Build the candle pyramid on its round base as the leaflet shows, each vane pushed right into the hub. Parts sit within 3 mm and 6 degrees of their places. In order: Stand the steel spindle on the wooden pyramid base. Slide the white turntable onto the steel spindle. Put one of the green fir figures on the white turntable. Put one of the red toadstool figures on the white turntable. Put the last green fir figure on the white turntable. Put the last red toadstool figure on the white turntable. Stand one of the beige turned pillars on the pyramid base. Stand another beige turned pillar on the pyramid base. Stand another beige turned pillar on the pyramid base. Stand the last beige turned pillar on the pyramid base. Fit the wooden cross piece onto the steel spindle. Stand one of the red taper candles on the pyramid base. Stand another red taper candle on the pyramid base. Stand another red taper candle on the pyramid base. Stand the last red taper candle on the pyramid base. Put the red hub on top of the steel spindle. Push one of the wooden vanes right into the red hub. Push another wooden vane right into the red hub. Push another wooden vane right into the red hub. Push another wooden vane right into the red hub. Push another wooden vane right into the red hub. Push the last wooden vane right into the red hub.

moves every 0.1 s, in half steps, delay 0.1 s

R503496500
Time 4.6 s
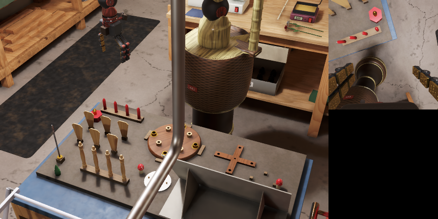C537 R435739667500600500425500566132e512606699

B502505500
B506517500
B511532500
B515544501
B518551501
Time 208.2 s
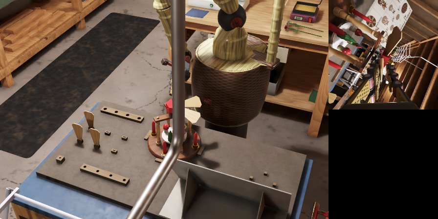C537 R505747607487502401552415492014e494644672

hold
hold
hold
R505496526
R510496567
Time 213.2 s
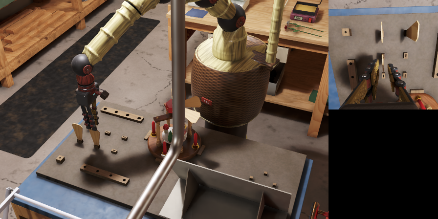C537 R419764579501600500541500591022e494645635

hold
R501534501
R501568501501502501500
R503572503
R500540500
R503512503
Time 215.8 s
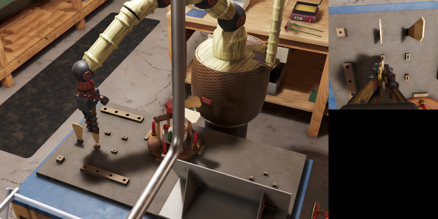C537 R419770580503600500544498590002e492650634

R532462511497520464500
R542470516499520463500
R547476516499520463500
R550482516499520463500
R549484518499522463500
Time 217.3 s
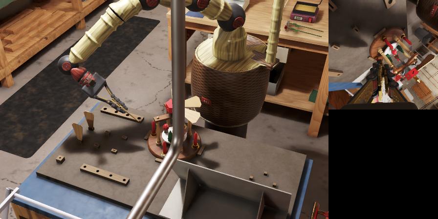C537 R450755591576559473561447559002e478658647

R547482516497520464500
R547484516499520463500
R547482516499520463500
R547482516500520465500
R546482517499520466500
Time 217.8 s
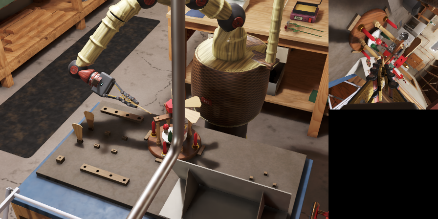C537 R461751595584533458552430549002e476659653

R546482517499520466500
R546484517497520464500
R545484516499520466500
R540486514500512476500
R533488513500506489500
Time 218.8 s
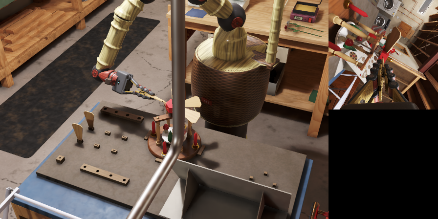C537 R477746600580503440534415541002e477657660

R513498499
R514498498
R510498496
R507498496
R506498497
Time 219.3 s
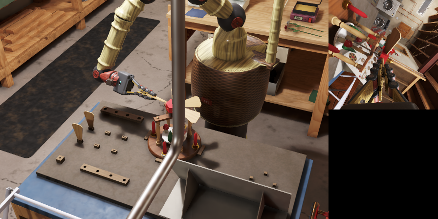C537 R479747600580503441533415541002e477657659

R506498497
R506498497
R507498496
R510496496
R510496496
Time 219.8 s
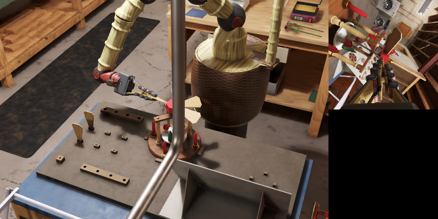C537 R479747599580503441533415541002e477657659

R507498496
R507498496
R510496496501500499500
R510496496
R507496496
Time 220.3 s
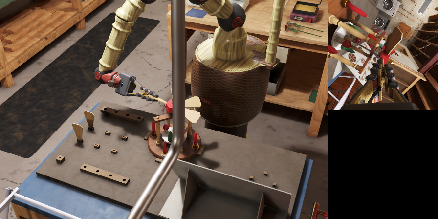C537 R481747598580502441533415541002e478656658

R506498497
hold
hold
hold
R509496510501514501500
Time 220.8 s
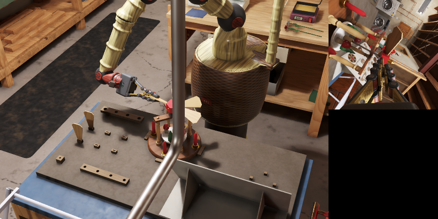C537 R482747597580502441532415541002e478656657

R519496521501528501500
R527496527501538501500
R527496524500538500500
R526496519500536500500
R526498517501536501500
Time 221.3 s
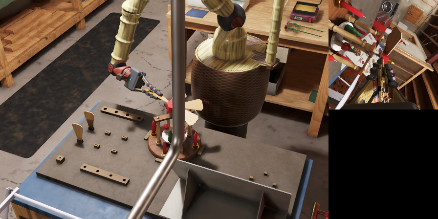C537 R486747602564503423541415531002e482649666

R528498515501536501500
R530498515500536500500
R532496514500534500500
R532496511500536500500
R532496508500536500500
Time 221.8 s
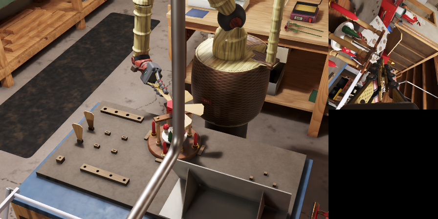C537 R492747605536503407549415516002e487642674

R534498507500536500500
R534498504501536501500
R532498503500536500500
R534498501500536500500
R533498500500534500500
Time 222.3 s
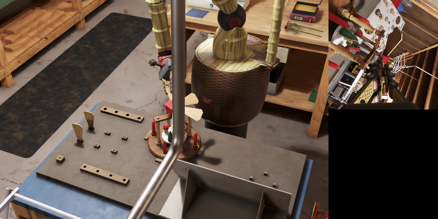C537 R500747607504503400552415499002e492641676

R521498499501522501500
hold
R501496501
hold
hold
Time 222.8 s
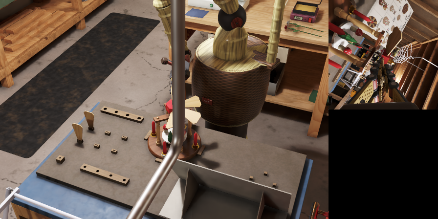C537 R504747607488504401552415490002e494642672

hold
hold
R503498500500500500526
hold
hold
hold
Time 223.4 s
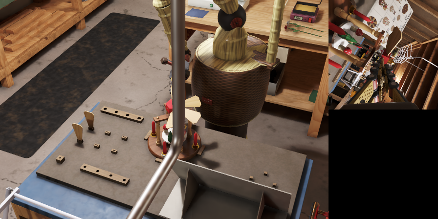C537 R504747607488504401552415490002e494642672

hold
R503496500
hold
hold
hold
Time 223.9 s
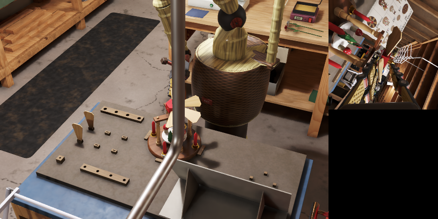C537 R504747607488504401552415490032e494642672

hold
R506496524
R511494566
R508494588503494506490
R500494579508482514500
R482498552513474523500
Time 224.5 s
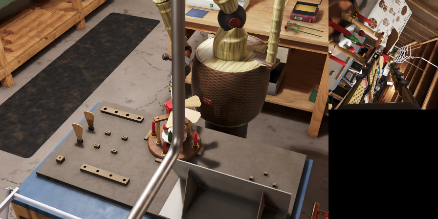C537 R506746617489504401553416490032e493642686

R464502523516470526500
R450504502516470526500
R447502492517470525500
R448502491516472526500
R448500491517472528500
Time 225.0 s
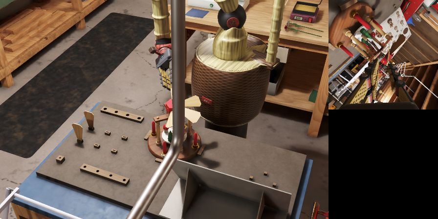C537 R496747623511517402571429496022e497632692

R448502491516472526500
R445502491516474526500
R448502491516474526500
R448500491516472526500
R448502491516472526500
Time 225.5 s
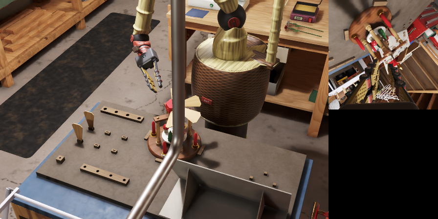C537 R482749621529534411585447507022e499627685

R447502489516472526500
R448502491516474526500
R448502491516474526500
R447502492514472527500
R448502491514472527500
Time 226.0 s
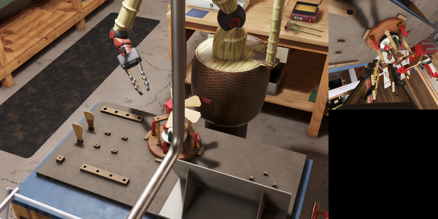C537 R467750618539554425591465523022e498626679

R447502489516472526500
R447504489516474526500
R448506491516474526500
R448506491516472526500
R447506492516472526500
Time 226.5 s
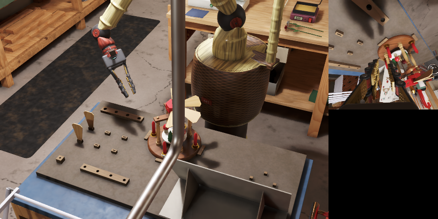C537 R453752616542572444589482542022e496627672

R447506492514472527500
R447508492514472527500
R448508491516472526500
R448510491517472528500
R448512491517472528500
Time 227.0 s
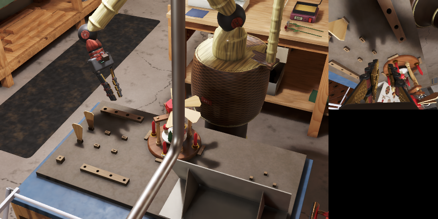C537 R438754614535587465578494562022e493630664

R448512491514472527500
R448512494514472527500
R449516492514474527500
R449516492516474526500
R449518492516472526500
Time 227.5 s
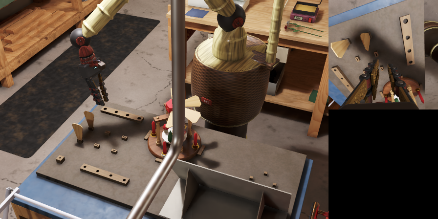C537 R425758612522596483563500578022e491634657

R448516491517472528500
R452516492513476523500
R461514493509484516500
R473510497504490510500
R489504500503496506500
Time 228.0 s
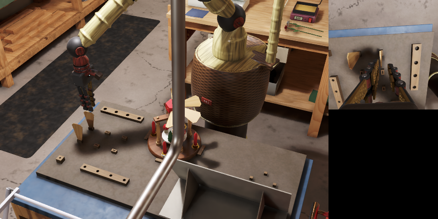C537 R410763609503600499543500590022e489640650

hold
hold
hold
R503498500
R503518500
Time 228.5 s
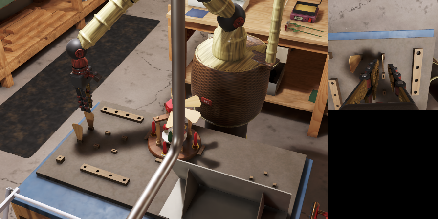C537 R409764609501600500541500591022e489641650

R503552500
R503568500500502503500
R503552500
R503524500
R507506502500500500500
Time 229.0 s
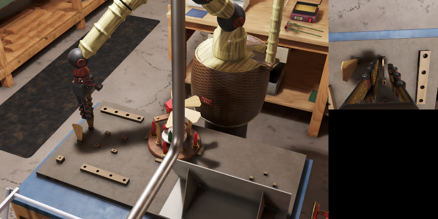C537 R408776609500600500542500591022e486646648

hold
hold
R501496499500500500478
hold
hold
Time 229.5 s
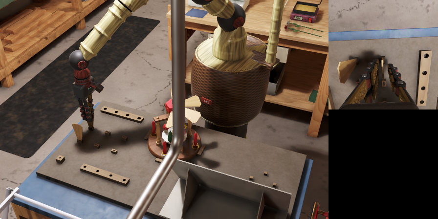C537 R409777609500600500542500591022e486647648

hold
hold
hold
hold
hold
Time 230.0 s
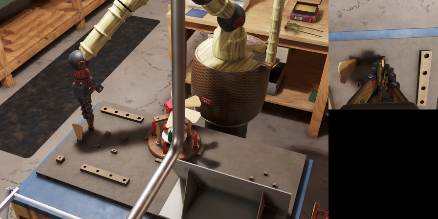C537 R409777609500600500542500591003e486647648

hold
hold
R503492503
R503484500
R503474500
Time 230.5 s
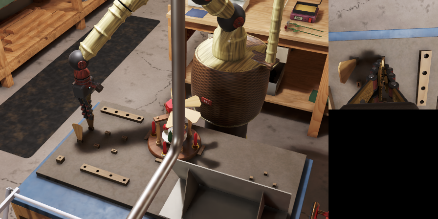C537 R408776609500600500542500591002e486647648

R503466500
R506460500499504493500
R513452499499512479500
R520452498500518470500
R533458497500520465500
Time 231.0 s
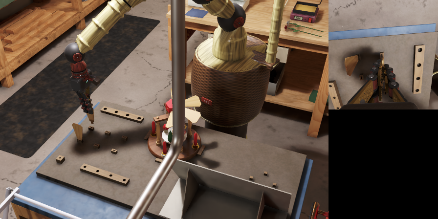C537 R409769609506600500545498589002e486645649

R544466495499520463500
R554474494499520463500
R557480494500520465500
R558482495500520465500
R557482494499522463500
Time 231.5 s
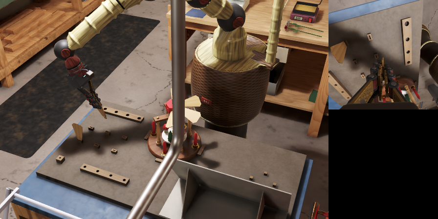C537 R421761607537593495558481579002e482649650

R557484494499522463500
R557484494499520463500
R557484494499520463500
R557482494499522463500
R557482494499522463500
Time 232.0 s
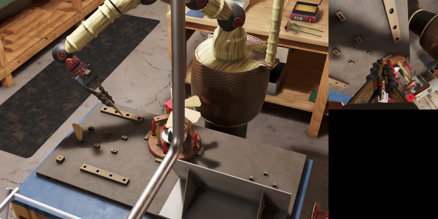C537 R434757605562577486563462568002e478654651

R557484494499520463500
R556482492499520463500
R556482492500520465500
R556482492500522465500
R557484494500522465500
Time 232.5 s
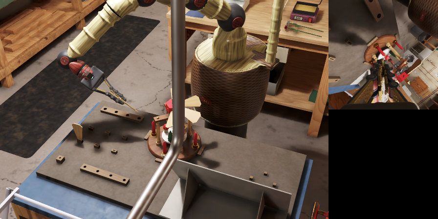C537 R448754604579555473559443557002e476657654

R555482495499520463500
R554482494499520463500
R554484494499520463500
R553484492500520465500
R553482492499520466500
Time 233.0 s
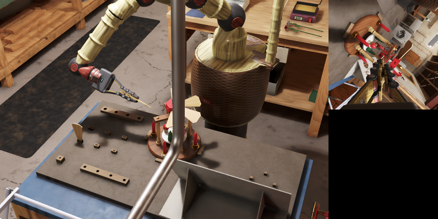C537 R461750602586529457548426547002e475658657

R554482494499520466500
R554482494499522466500
R550484495500518470500
R543486496501510483500
R530490497500502494500
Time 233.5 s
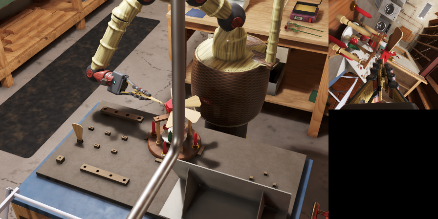C537 R473747600582506443534416541002e476658659

hold
R506496500
hold
hold
R507498499
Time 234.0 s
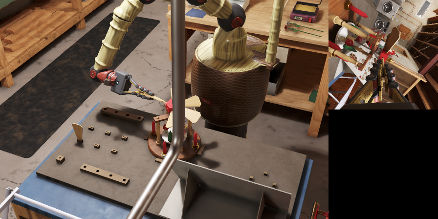C537 R476746600582504443533415541002e477657659

R511498498501500499500
R513500496
hold
R509498498
R506498497
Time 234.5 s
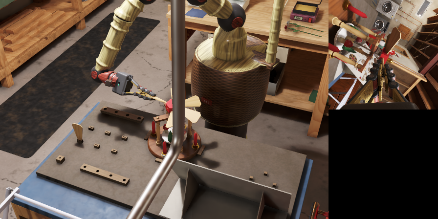C537 R478746599582504443532414540002e477657658

R507498496
R507498496
R509496498
R509496498
R509498498
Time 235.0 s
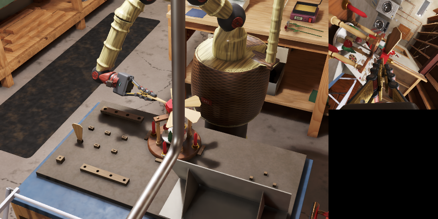C537 R479746598582504443532414540002e477657658

R510498496
R510498496
R509496495
R507496496
R506498497
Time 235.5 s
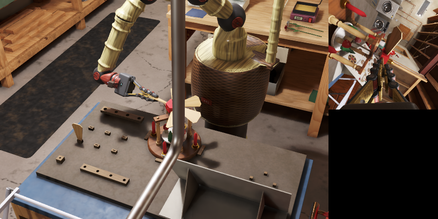C537 R481747597582504443532414540002e478656657

R506498500
hold
hold
hold
R511496509501514501500
R520496519501530501500
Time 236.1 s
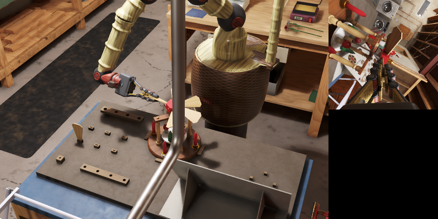C537 R481747597582504443532414540002e478656657

R526496528500538500500
R527496527500538500500
R526498519501536501500
R526498517501536501500
R528498515501538501500
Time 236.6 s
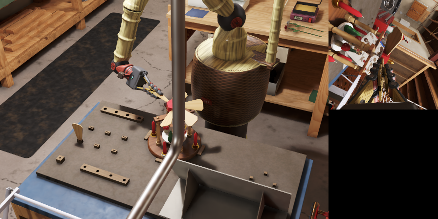C537 R486747602561504421543414528002e482647667

R530498515500538500500
R533496516500536500500
R533496513500536500500
R532496508500538500500
R534498507500538500500
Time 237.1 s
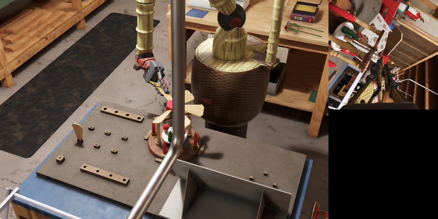C537 R494747606531504405550414512002e488641675

R534498504501536501500
R534498504501536501500
R534496501500536500500
R534498501500536500500
R524498500500522500500
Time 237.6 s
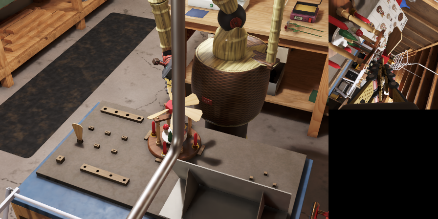C537 R501747607498505400551414495002e493640675

Re491510481
R500496500500500500500
R499498501
hold
hold
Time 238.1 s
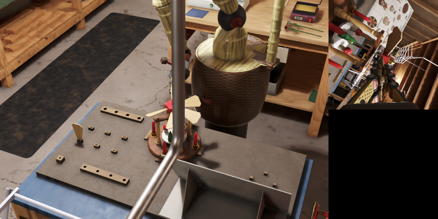C537 R504747607488505401551414490002e494641672

hold
R503496500500500500526
hold
hold
hold
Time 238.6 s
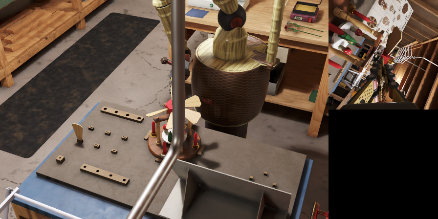C537 R504747607488505401551414490002e494641672

hold
hold
hold
hold
hold
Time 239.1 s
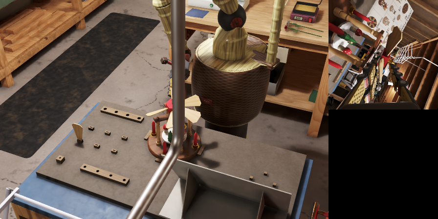C537 R504747607488505401551414490032e494641672

hold
R505496526
R510494567
R508492588503494506490
R494492579508482517500
